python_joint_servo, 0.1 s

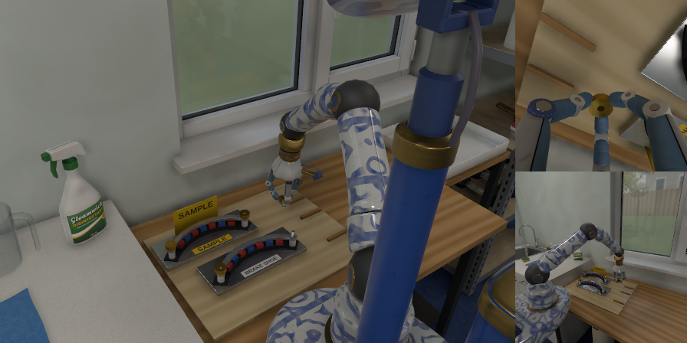R joints 32 51 16 82 -13 46 -106, 586 -197 83, 7 3 -100, -5 100 3, 23, tips 0 -20 146, 17 10 146, -16 10 146. Torso joints 568. Base. Camera -281 491 905, 69 -47 -55, -56 -83 1
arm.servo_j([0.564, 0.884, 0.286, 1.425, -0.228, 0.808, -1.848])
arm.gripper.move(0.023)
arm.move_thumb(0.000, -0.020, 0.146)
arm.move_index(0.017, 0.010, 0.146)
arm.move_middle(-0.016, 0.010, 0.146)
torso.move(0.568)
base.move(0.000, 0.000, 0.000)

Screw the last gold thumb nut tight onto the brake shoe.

arm.servo_j([0.682, 0.787, 0.416, 1.626, -0.302, 0.784, -2.208])
arm.gripper.move(0.008)
arm.move_thumb(0.000, -0.004, 0.137)
arm.move_index(-0.004, -0.003, 0.133)
arm.move_middle(0.003, -0.001, 0.134)
